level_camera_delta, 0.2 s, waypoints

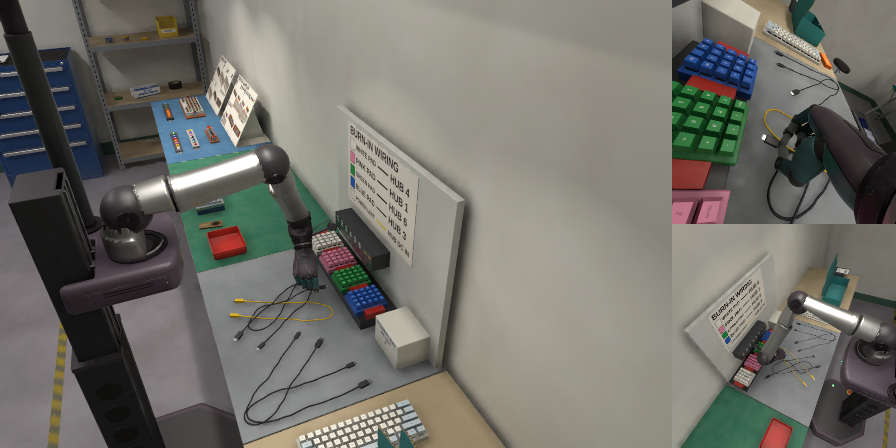R -83 1001 1174, 14 99 -4, 7 -5 -100, 0, tips 17 36 107, 20 51 109, 7 46 62, -10 43 56, -22 42 51. Base. Camera 1838, -1 54 84, 100 2 0

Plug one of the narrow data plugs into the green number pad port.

R517500506502498500500t501511494i502489492m500500500r500500500l501500500
